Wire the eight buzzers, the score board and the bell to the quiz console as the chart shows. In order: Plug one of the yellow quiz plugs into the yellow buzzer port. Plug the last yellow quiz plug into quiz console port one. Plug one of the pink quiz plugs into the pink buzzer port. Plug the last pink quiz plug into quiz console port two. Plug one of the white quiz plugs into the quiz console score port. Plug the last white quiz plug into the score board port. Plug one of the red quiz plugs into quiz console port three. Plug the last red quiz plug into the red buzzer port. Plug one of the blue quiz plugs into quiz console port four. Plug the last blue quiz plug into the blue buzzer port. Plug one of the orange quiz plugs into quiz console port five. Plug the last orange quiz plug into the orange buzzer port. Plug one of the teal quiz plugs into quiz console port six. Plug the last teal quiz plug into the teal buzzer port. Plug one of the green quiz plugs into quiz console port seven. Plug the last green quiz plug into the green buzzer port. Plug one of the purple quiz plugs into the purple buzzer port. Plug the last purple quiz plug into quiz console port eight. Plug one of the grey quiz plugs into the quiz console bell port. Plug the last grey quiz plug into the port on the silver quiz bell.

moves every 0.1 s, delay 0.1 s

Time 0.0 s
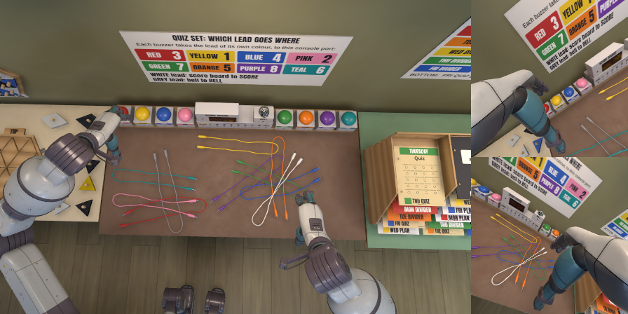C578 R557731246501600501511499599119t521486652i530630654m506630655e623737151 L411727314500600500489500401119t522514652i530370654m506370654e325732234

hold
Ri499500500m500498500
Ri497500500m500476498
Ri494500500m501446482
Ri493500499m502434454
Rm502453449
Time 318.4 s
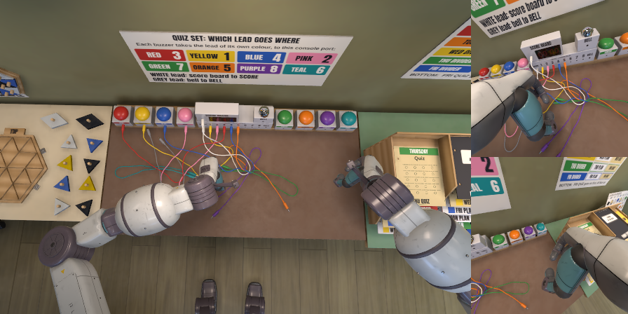C578 R594721281464593501573527562010t524537633i526580635m509554592e668678174 L496766284525595482527475407010t524463633i526420635m509446593e385724225

B496457500
B495457500
B495458500
B496458501
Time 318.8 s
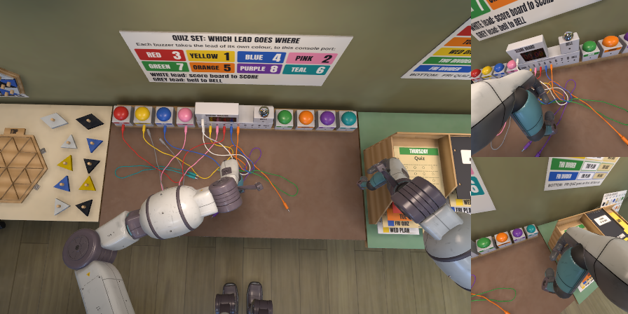C578 R614721278464593501573527562010t524537633i526580635m509554592e686678172 L515766281525595482527475407010t524463633i526420635m509446593e402724223

B496459501
B496460501
B496461500
B496462500
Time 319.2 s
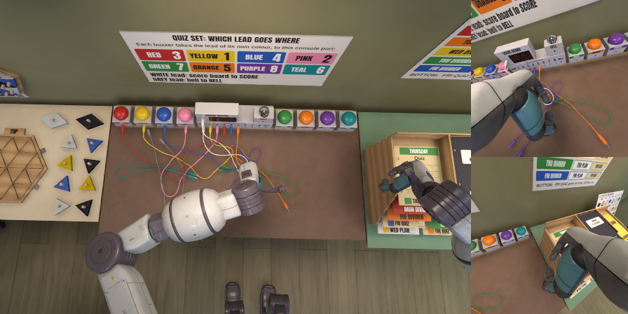C578 R628721277464593501573527562010t524537633i526580635m509554592e702678170 L529766280525595482527475407010t524463633i526420635m509446593e418724221

B496463500
B496464500
B497465500
B497466501
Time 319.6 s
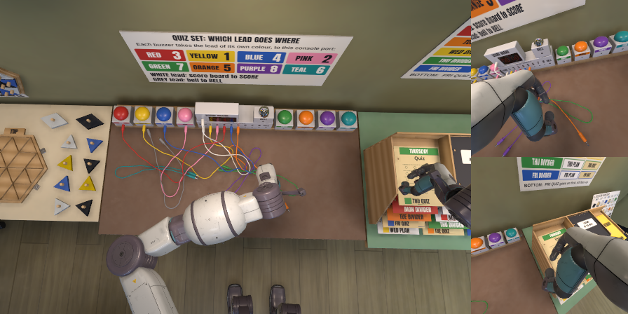C578 R643721275464593501573527562010t524537633i526580635m509554592e716678168 L544766278525595482527475407010t524463633i526420635m509446593e433724219

B497468501
B497469500
B497471500
B497472500
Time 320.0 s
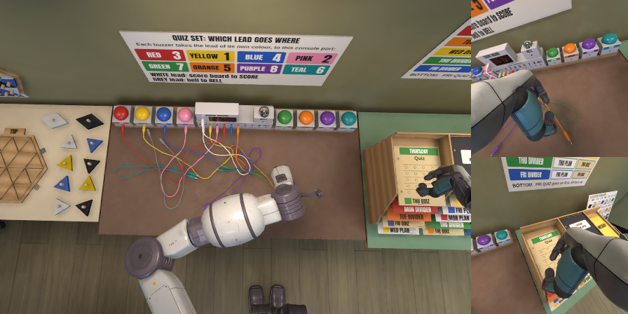C578 R655721274464593501573527562010t524537633i526580635m509554592e729678167 L557766276525595482527475407010t524463633i526420635m509446593e446724217

B497474501
B498476500
B498478500
B498480500
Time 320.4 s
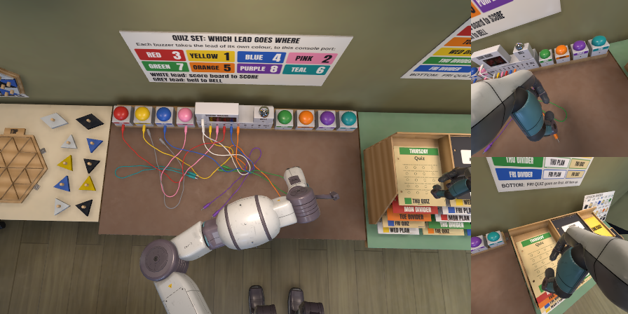C578 R666721272464593501573527563010t524537633i526580635m509554592e739678166 L567766275525595482527475407010t524463633i526420635m509446593e455724216

B498481500
B498483500
B498485500
B499487501
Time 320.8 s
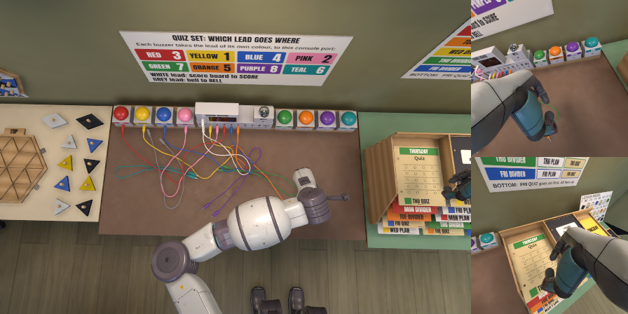C578 R673721271464593501573527563010t524537633i526580635m509554592e746678165 L575766274525595482527475407010t524463633i526420635m509446593e462724215

B499489500
B499492500
B499494500
B500495500
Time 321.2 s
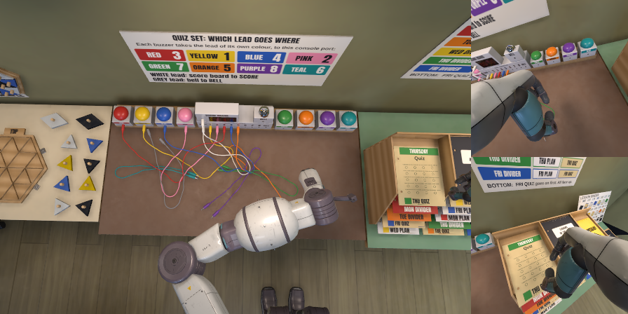C578 R677721271464593501573528563010t524537633i526580635m509554592e749678165 L579766274525595482527475407010t524463633i526420635m509446593e466724215

hold
hold
hold
hold
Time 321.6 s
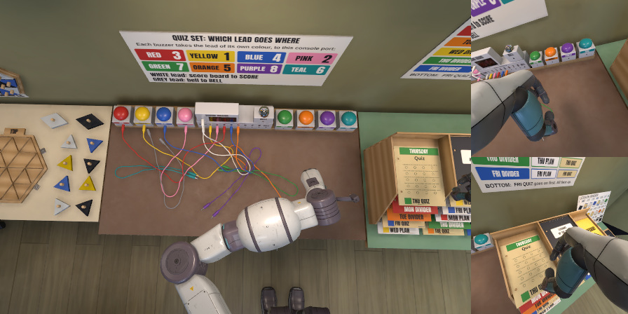C578 R678721271464593501573527563010t524537633i526580635m509554592e750678165 L580766274525595482527475407010t524463633i526420635m509446593e467724215

hold
hold
hold
L497502500501504500500
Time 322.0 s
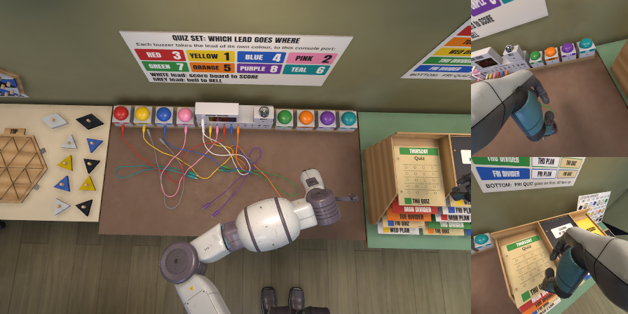C578 R678721271464593501573527563010t524537633i526580635m509554592e750678165 L580766273525595482527475407010t524463633i526420635m509446593e467724215

L493504499502508499500
L487507498503512498500
L484509498504516497500
L482510498504518496500
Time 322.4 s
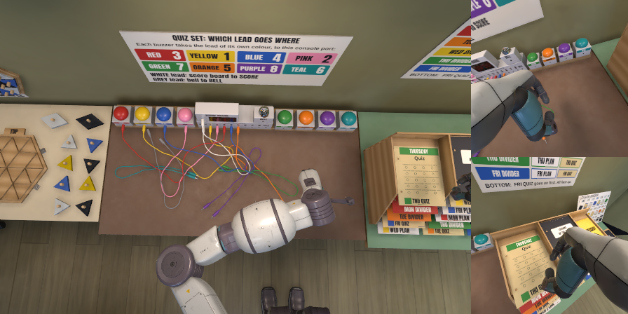C578 R678721271464593501573527563010t524537633i526580635m509554592e750678165 L576768273524595482515478404010t524463633i526420635m509446593e460724209

L483511498504519495500
L483510499503519495500
L483511499503519495500e476494478
L483511499503519495500
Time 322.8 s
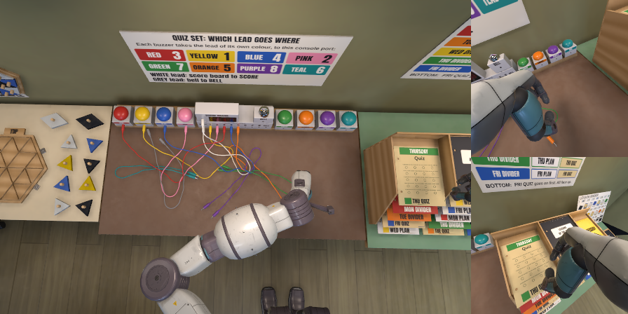C578 R678721271464593501573527563010t524537633i526580635m509554592e750678165 L569773272524595480485483403010t524463633i526420635m509446593e450723200

L484512498502519495500
L484512498502519494500
L485512499502519494500
L485513499501519494500
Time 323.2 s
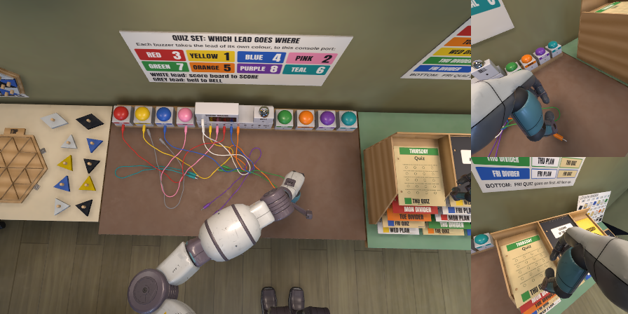C578 R678721271464593501573527563010t524537633i526580635m509554592e750678165 L563777271525594477462488408010t524463633i526420635m509446593e443722193

L486513499501519494500
L486513500500519494500
L487514500500519494500
L488514500500518494500
